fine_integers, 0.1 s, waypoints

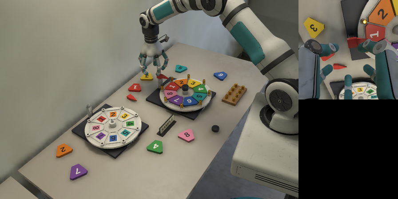R 655 -272 144, 0 0 -100, -28 96 0, 71, tips 0 -44 147, 41 -14 146, 26 35 146, -26 35 146, -42 -14 146. Base. Camera 88 749 912, 40 -67 -63, -89 -46 -7
65547,-27204,14392,-4453,31078,13,7137,0,-4401,14655,4149,-1363,14631,2557,3507,14636,-2579,3521,14650,-4199,-1381,14617,0,0,0

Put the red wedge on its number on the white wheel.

65844,-27117,14233,-4404,31122,74,7056,0,-4339,14648,4139,-1299,14620,2557,3471,14628,-2558,3463,14641,-4207,-1393,14610,6995,1068,0
